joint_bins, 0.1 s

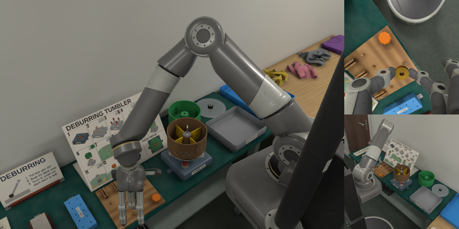R joints -20 51 40 112 -65 46 -68, 361 392 902, -1 -2 -100, -86 51 0, 23, tips 0 -24 175, 30 94 176, 0 23 178, -30 94 176. Torso joints 867. Base. Camera -245 574 1812, 67 -38 -64, -49 -87 -1

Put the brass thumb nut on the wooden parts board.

125 132 126 126 126 126 131 14 128 128 128 128 128 128 128 128 128 128 128 128 128 128 128 128
